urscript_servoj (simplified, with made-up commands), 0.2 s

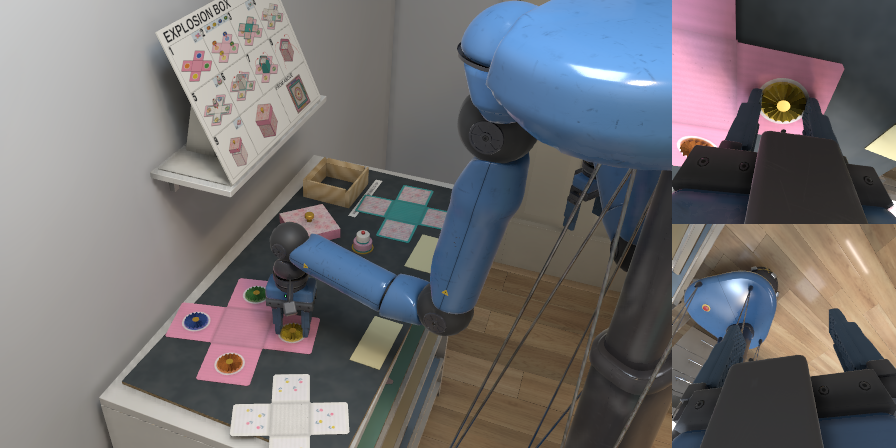R joints 36 -13 126 0 -112 -36, 289 -369 966, 0 0 -100, 0 -100 0, 94. L joints 27 1 99 0 -100 -69, 400 379 896, 0 0 -100, -66 -75 0, 47. Torso joints 800. Base. Camera -498 863 1881, 68 -45 -58, -54 -84 1
right: servoj([0.6330, -0.2341, 2.1962, -0.0002, -1.9622, -0.6331])
right: rq_move(0)
left: servoj([0.4697, 0.0088, 1.7343, -0.0056, -1.7431, -1.1975])
left: rq_move(127)
set_torso([0.800])
set_base([0.000, 0.000, 0.0000])

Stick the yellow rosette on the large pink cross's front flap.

left: servoj([0.4698, 0.0069, 1.7347, -0.0056, -1.7421, -1.1978])
left: rq_move(98)
